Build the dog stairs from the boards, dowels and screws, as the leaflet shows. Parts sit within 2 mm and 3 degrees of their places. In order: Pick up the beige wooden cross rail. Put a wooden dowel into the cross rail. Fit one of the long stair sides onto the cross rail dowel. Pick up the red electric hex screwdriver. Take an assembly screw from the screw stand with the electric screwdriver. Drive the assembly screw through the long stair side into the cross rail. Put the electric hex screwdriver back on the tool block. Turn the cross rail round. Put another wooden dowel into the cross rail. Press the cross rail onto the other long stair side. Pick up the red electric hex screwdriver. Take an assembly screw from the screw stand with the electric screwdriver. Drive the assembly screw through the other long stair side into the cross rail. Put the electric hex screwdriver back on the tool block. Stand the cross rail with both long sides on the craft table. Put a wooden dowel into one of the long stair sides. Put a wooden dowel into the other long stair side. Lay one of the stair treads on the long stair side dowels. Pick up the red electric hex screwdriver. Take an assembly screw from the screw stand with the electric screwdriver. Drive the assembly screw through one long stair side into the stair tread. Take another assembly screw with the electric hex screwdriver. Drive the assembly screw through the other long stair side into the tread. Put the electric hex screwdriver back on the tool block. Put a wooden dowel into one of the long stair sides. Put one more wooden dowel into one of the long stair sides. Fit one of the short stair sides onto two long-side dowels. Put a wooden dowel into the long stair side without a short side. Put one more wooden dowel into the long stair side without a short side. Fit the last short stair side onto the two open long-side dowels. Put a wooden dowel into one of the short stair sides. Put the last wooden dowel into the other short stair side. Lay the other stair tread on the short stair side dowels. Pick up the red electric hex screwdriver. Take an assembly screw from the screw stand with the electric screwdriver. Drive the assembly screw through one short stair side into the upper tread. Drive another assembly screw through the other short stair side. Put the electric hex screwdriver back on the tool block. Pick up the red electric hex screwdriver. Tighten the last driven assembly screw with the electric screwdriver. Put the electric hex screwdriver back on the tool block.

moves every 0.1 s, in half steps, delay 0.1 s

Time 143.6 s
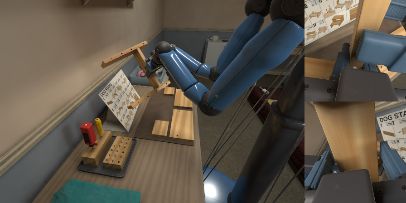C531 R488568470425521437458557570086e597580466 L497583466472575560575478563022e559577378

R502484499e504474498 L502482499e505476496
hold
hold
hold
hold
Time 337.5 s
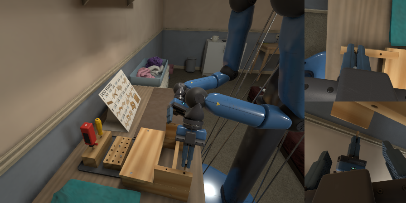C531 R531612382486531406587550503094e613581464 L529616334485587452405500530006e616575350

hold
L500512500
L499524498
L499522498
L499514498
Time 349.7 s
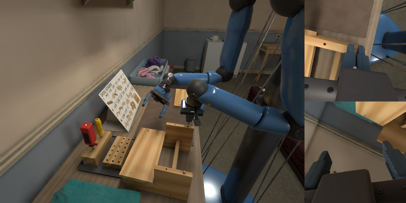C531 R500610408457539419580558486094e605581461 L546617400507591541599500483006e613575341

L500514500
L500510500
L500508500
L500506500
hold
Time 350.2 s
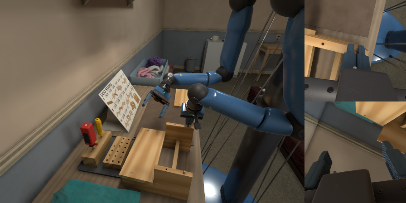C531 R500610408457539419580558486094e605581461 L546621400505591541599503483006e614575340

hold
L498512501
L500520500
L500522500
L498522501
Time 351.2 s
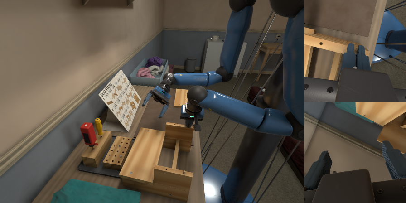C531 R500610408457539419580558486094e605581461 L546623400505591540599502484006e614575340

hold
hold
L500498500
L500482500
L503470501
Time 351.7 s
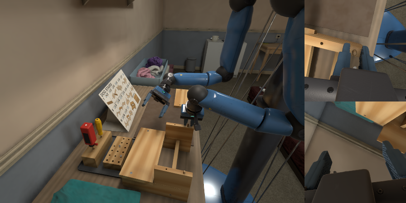C531 R500610408457539419580558486094e605581461 L545623400505591540599502484020e614575340

L515476504501500497500
L525492506502500495500
L520512504
L507526501
L500530500502500499500
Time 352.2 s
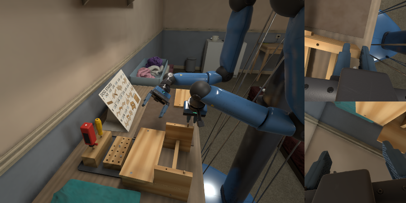C531 R500610408457539419580558486094e605581461 L549619401507591541599500484020e615574338

L499534498
L500544500
L500542500
L499522498
L500498500
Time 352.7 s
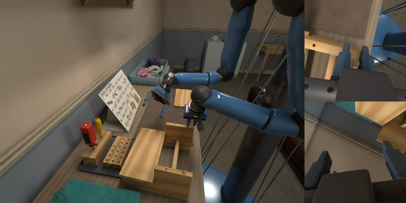C531 R501610408457539419580558486094e605581461 L549623401505590543599502484019e616573338

L498472501
L498450501
L502462499
hold
hold
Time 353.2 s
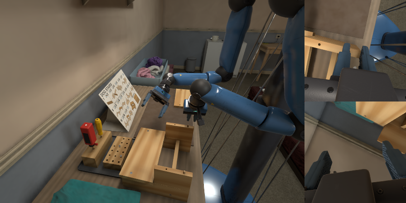C531 R500610408457539419580558486094e605581461 L549616401507591542599500484020e615574338

hold
hold
hold
L498500501
L498498501
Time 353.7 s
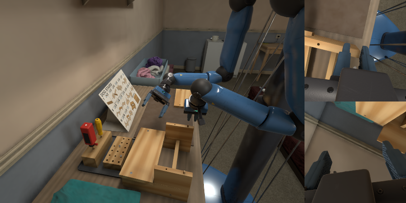C531 R500610408457539419580558486094e605581461 L549616401507591542599500484020e614574339

hold
L500500500
hold
hold
B499499501
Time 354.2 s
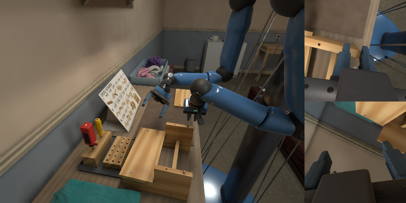C531 R500610408457539419580558486094e605581461 L549616401507591542599500484020e614574339

B497494503
B493488505
B490482508
B487476511
B484470514
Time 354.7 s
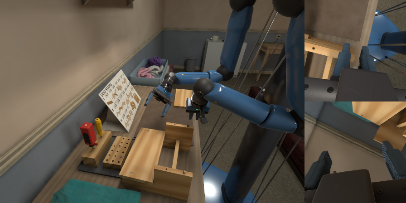C531 R504610410459540418580558487094e608581465 L553616404506590542599500486020e619574343

B481466515
B480463517
B479461518
B478459519
B477458520
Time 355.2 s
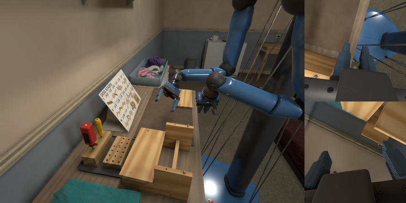C531 R520610423464539415581558493094e620581486 L569616420503591542600500493020e640574364

B477457520
B477458519
B479460518
B481464517
B482468515
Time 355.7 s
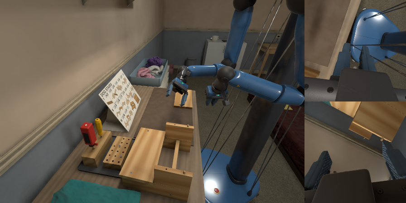C531 R534610435470539413581558498094e628581502 L583616436500591542600500499020e655574382

B484473512
B488477510
B491483508
B494489505
hold
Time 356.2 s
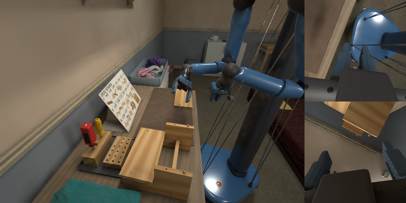C531 R542610443474539412581558501094e634581515 L591616446499591542600500503020e667574397

hold
hold
hold
hold
hold
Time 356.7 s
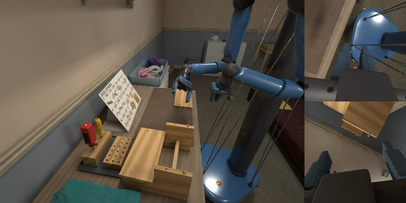C531 R542610443474540412581558502094e634581516 L591616445499590543600500503020e667574398

R499504512496508500500
R495510518492516497500
R496516524487522495500
R497520530484528494500
R501520535484532494500
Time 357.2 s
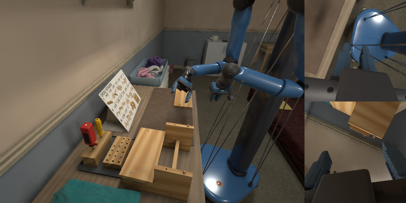C531 R541613448461532414582555483094e641581518 L591616446499591542600500503020e667574398

R503518539484532494500
R505516542483532493500
R506516541482530491500
R509516542484530490500
R509516542484530490500
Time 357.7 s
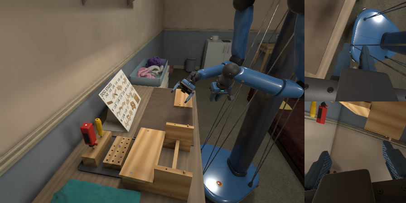C531 R542617458441524423577545455094e650580520 L591616446499591542600500503020e667574398

R508514545483532488500
R509514547483532488500
R509512547483530488500
R508514549485530487500
R506512550485530487500
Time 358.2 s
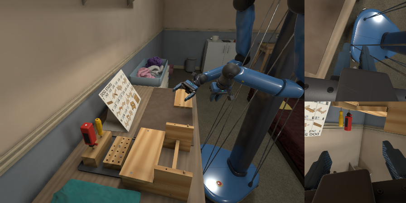C531 R545622473422522442562525426094e662576522 L591616446499591542600500503020e667574398

R506512550485530487500
R505512553487530486500
R505512553487530486500
R506512555487532486500
R504514556487532486500
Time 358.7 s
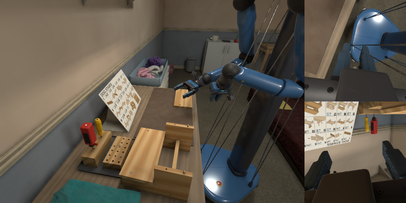C531 R546625486412525460543509410094e668574523 L591616446499591542600500503020e667574398

R504514554487530486500
R502512555487530486500 L496502502500500500540
R504514556486530485500 L480514514496502497540
R504516556486530485500 L461528530494504496540
R502516555488532484500 L446538539490506494540
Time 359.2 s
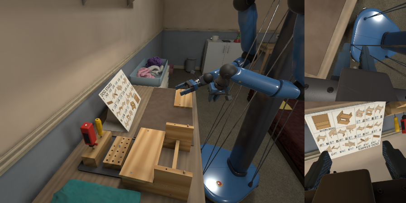C531 R548629500408534483516492402094e672573523 L588618448500591541600499502020e665575398

R500514555488532484500 L437544544489508492540
R502514555488530484500 L431544546491508491540
R504516549489528485500 L436540542491508491538
R503510530494516492500 L461524525
R503500510496506497500
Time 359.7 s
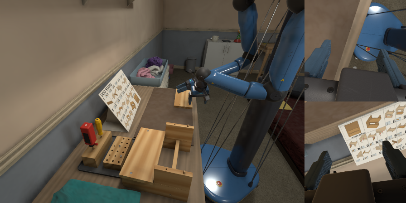C531 R549634514412547503486481403094e673572520 L571630460510594532599491495094e637581407

hold
hold
hold
hold
hold
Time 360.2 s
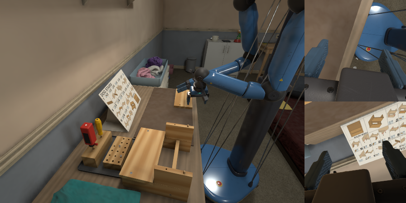C531 R549633514412547504485480403094e673572520 L571630460510594533600491496094e637581407

hold
L500500500
R499500498
hold
R498500501
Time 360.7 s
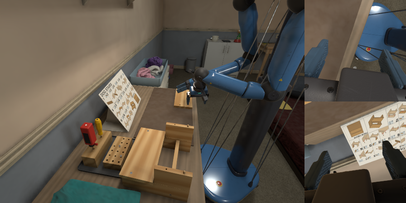C531 R549634514412547504485480403094e673572521 L571630460510594533600491496094e637581407

hold
hold
R503506521495512494500 L470518521498506496500
R506514541489524487500 L443536543495510494500
R506518550488530484500 L436542555491510495500
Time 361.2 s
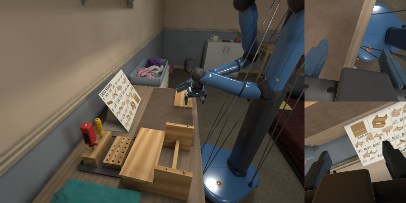C531 R550635519415551509476477406094e672573519 L565634464513594531599489492094e628581411

R505518548487530482500 L443542561488510499500
R509518547487530482500 L458540569484512503500
R511516546487530482500 L476538576479510508500
R513514545488528484500 L496534580476508514500
R514514542486528485500 L511532579476508518500
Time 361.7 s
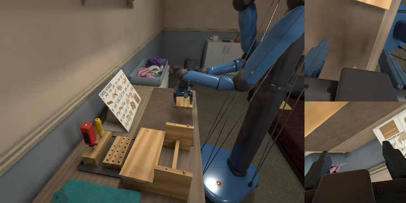C531 R551640532429566524447472420094e669574515 L555645484512599512598490484094e610576427

R514514542485528483500 L519534568480508518500
R514512542485528483500 L519538553486504518500
R514512542485528483500 L513544532492502511500
R515512540485528483500 L506544513
R515510541484528481500 L501528502501500502500
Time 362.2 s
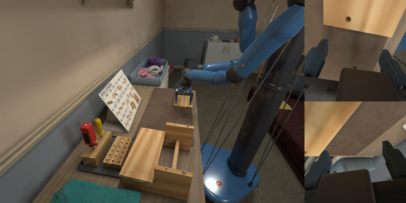C531 R555643542446579529426472439094e664576511 L559655496501600500598499481094e609573437

R516510543484528481500 L500508500501500502500
R518508542485528483500
R521508543485528483500
R522508545483528484500 L502500499
R524506546483528484500
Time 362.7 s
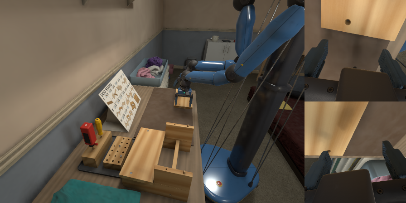C531 R561646555470592527408479468094e651579509 L559657496500600500598500481094e608572438

R524504546483528484500
R526504545481528484500
R529504546481528484500
R530504548482528486500
R532506549481526487500
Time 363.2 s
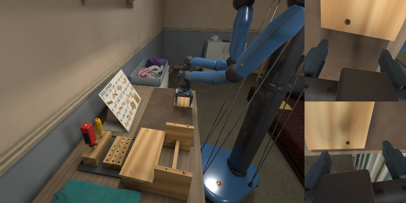C531 R567648567488598517401489494094e641581511 L559658496500600500598500481094e608572438

R534506548481526487500
R532514544481526489500
R530526539482524491500
R521540525490514494500
R510546511496506497500
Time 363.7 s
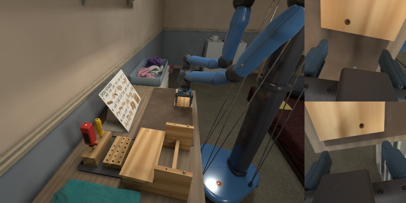C531 R576654579500600500402500519094e629581521 L559658496500600500598500481094e608572438

R503530501
hold
R500500500
R502500499
hold
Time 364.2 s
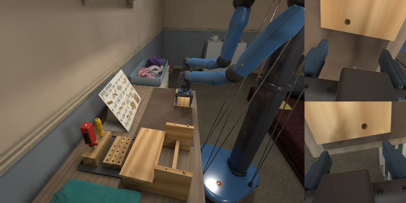C531 R577658579500600500402500519094e629581522 L559658496500600500598500481094e608572438

hold
R501518502 L504518503500502500500
R504536503500502500500 L504538503
R504538503 L504540503
R501532502 L502532504
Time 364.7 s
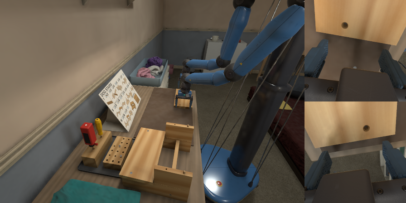C531 R577664580500600500402500520094e628581523 L560664496500600500598500480094e606571441

R498522496 L502522504
R497512490 L502512508
R498504486 L503506512
R499500485 L502502514
L502500513500500500500
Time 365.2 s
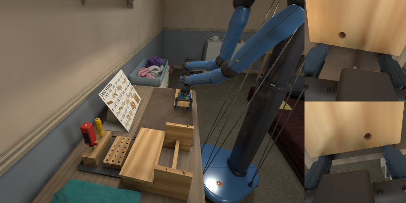C531 R576667578500600501402500520094e627581523 L560667498500600499598500480094e604568445

hold
hold
R500482487 L502480513
R499464485 L500460509
R495456471 L496450495
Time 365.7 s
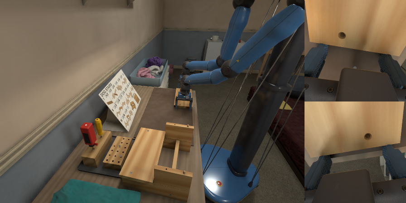C531 R576665578500600501402500520094e628581522 L560665498500600498598500480094e604568445

R493456452 L491450477504502500500
R489458430 L487452455
R484460415496502500500 L482454440
R482460407 L481454433
R482460407 L481454433
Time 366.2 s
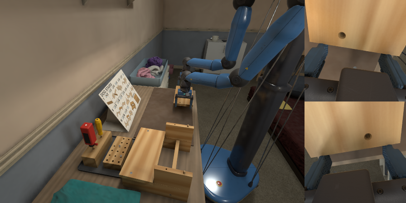C531 R573652562500600502402500520094e636581514 L556653482500600498598500480094e613576429

R482460407 L481456433502502499500
R481462409 L480456434
R480460408 L481454433
R480460408 L481454433
R480460408 L481456433504502498500
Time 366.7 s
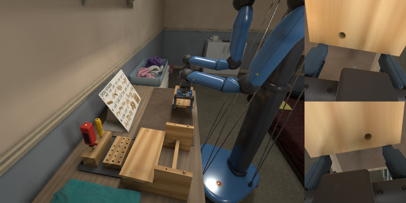C531 R568641541501600502402500521094e643581513 L551641460500600498598500479094e618579418

R480458408495500503500 L481456433
R479458406495500503500 L482456431
R478458408 L481456433
R478458408495500503500 L481458433
R477458407 L482460431
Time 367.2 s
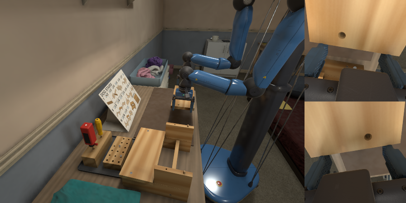C531 R563631519501600502403501523094e642581516 L545630439500600498597500478094e620580413

R477462405 L481462429504500498500
R476464403 L483464428
R476468403495500503500 L482470426502500499500
R477472400 L482474426
R477478400 L482478425
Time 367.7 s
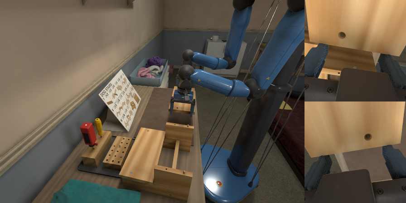C531 R559623498501600502403501524094e635581516 L540623418499600498597500477094e618580410

R474480399 L482484425
R476482399 L481486423504500498500
R476484399 L481488423
R475484397495500503500 L481488423
R476484399 L483488422
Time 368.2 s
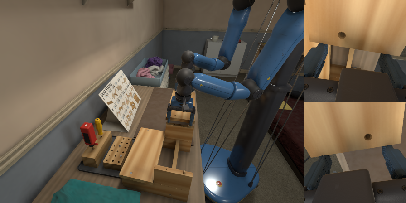C531 R552620472501600502403501525094e620580508 L533619392499600499597501476094e610578405

R476484399 L483488424501500497500
R476484399 L483488424
R476484399 L483488422
R475484397 L483490422
R476484399 L483490422
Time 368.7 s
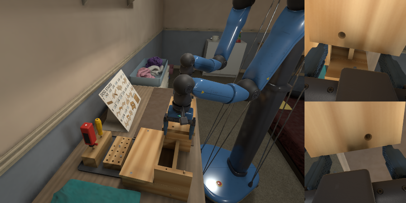C531 R547617448502600502403501525094e607575495 L527616368499600498597500475094e601574396

R476482399495500503500 L483488422504500498500
R476482399 L483488424
R476482399 L483490424
R476480399 L481490423
R478480398 L482488425
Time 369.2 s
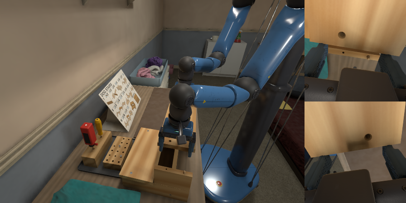C531 R541615423502600502403501526094e596565479 L520613344499600499597500475094e590566384

R480482408495500504500 L485490432504500498500
R483484422 L487492446
R489486450 L497494475
L503496501
hold
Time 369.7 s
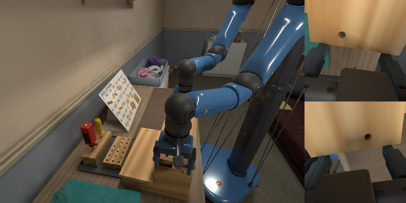C531 R538613409501600502403501526094e591555468 L517612330499600499597501474094e584559375

hold
R497492488
L503502512503500496500
hold
hold
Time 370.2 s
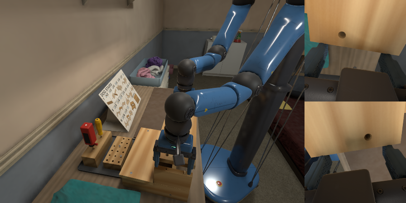C531 R538613410501600502403501526094e591555468 L517612330499600498597500474094e584559375

L506500513
L506498513504500498500
L506500513
R497504488496498502500 L506516513
R494520487498498501500 L506534513505498497500
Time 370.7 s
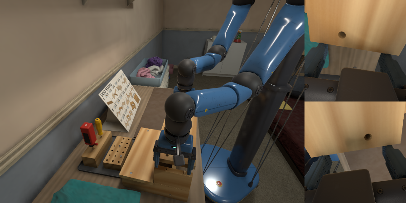C531 R538614410501600502403501526094e591555468 L517613330499600498597500475094e584559375

R494524487 L505540511
R496522487496498502500 L505536511
R497520488 L506530513505500497500
R498516487 L506524513
R498510487 L504518513504500498500
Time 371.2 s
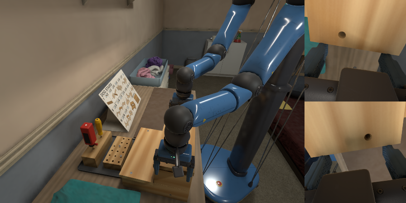C531 R538622410502600503403501525094e590554467 L517621330500600500597500475094e584559375

R497504488 L504514513
R497502488 L503512512
R496502487 L503512512
R498500487
L504508513
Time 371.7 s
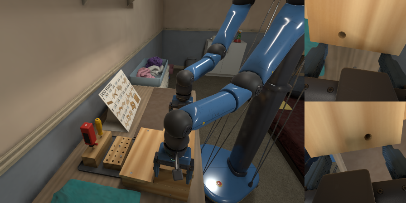C531 R538625410502600502403501525094e589553467 L517624330500600499597500475094e584558375

hold
R498498487
L505506511
R501494497 L503500501504500500500
R506486508497500504500 L500492491
R507472514 L500472491
R506462508 L504452503501500502500
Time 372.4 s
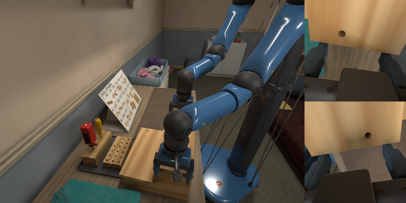C531 R538623410500600501403500525094e591555469 L517624329500600501597500475094e583558374

R500464487 L514462529
R496480464 L520488550
R494494454 L516506543
R494504456 L509516524
R495512471 L505520511
